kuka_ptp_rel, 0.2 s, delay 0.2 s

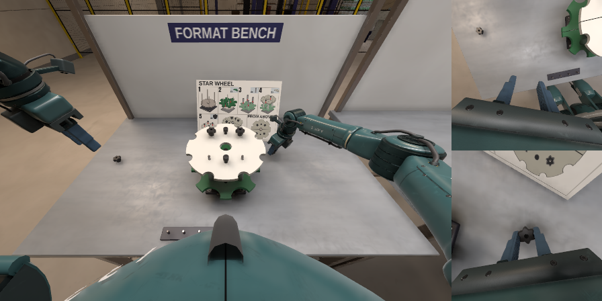R joints 74 30 -89 55 -95 64 -13, 621 -226 33, 16 13 -98, 63 -78 0, 28. L joints 121 77 -98 120 -76 97 19, 374 327 309, 13 -6 -99, -42 -91 0, 43. Torso joints 413. Base. Head 0 45. Camera 111 0 544, 71 0 -71, 0 -100 0

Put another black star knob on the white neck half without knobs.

R: PTP_REL {A1 4.47, A2 2.54, A3 0.86, A4 7.95, A5 0.26, A6 5.14, A7 6.50}
R: GRIP(0.0)
